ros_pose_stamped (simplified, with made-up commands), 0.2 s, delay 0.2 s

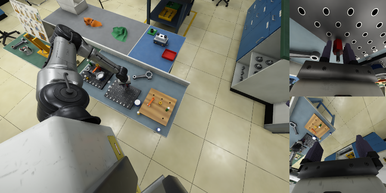R 555 -146 565, 0 0 -100, 0 -100 0, 94. L 270 476 35, 0 0 -100, -90 43 0, 34. Base. Head 57 69. Camera 190 47 794, 19 30 -93, 84 -54 0
right_pose: {position: {x: 0.5545, y: -0.1456, z: 0.5652}, orientation: {x: 1.000, y: 0.000, z: 0.000, w: 0.000}}
right_gripper: {position: 0.0940}
left_pose: {position: {x: 0.2700, y: 0.4764, z: 0.0348}, orientation: {x: -0.536, y: 0.845, z: 0.001, w: 0.001}}
left_gripper: {position: 0.0338}
base: {forward: 0.0000, left: 0.0000, turn_left: 0.000}
head: {pan: 1.001, tilt: 1.201}

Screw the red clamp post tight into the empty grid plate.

right_pose: {position: {x: 0.5546, y: -0.1456, z: 0.5652}, orientation: {x: 1.000, y: 0.000, z: 0.000, w: 0.000}}
left_pose: {position: {x: 0.2698, y: 0.4764, z: 0.0348}, orientation: {x: -0.699, y: 0.716, z: 0.002, w: 0.000}}
left_gripper: {position: 0.0000}
base: {forward: 0.0000, left: -0.0001, turn_left: 0.000}
head: {pan: 0.999, tilt: 1.201}
